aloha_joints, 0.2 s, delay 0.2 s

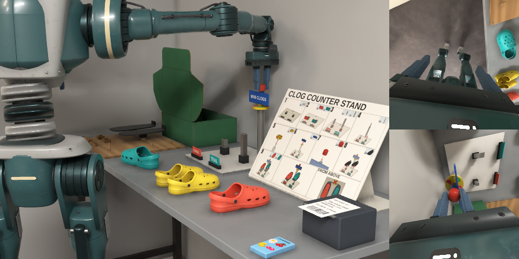R joints 96 72 -103 48 -84 86 -56, 428 -661 1050, 0 0 -100, -52 85 0, 27. L joints 106 24 -100 132 -81 77 -75, 271 51 1077, 0 0 -100, 0 -100 0, 110. Torso joints 494. Base. Camera -1431 -455 1294, 98 1 -21, 1 -100 -1
[1.858, 0.425, -1.753, 2.304, -1.415, 1.352, -1.302, 1.00, 1.682, 1.258, -1.800, 0.838, -1.462, 1.499, -0.978, 0.25, 0.494, 0.000, 0.000, 0.000]

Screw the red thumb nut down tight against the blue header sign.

[1.858, 0.425, -1.753, 2.304, -1.415, 1.352, -1.302, 1.00, 1.671, 1.259, -1.781, 0.838, -1.470, 1.502, -1.081, 0.38, 0.494, 0.000, 0.000, 0.000]
